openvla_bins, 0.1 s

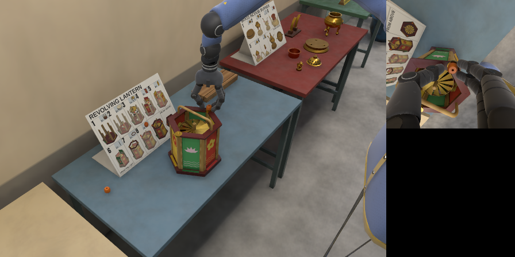R 63 -100 1396, 0 76 65, 99 9 -10, 27, tips 0 -25 177, 15 24 178, -15 24 178. Base. Camera 1078, 0 -76 -65

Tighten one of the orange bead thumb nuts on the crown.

128 129 128 128 99 103 45 128 128 128 128 128 128 128 128 128 128 128 128
